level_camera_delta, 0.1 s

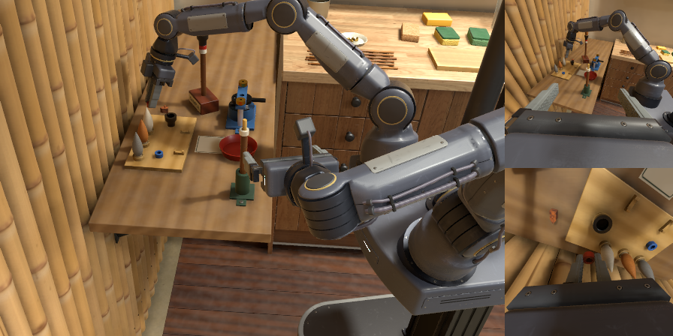R -253 774 1284, -28 95 -14, 45 0 -89, 20. L 71 535 723, -21 33 92, 98 1 22, 110. Base. Camera 860, 2 61 79, 100 -4 0

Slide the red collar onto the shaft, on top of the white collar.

R513457479500501499480 L500500500 B500500500
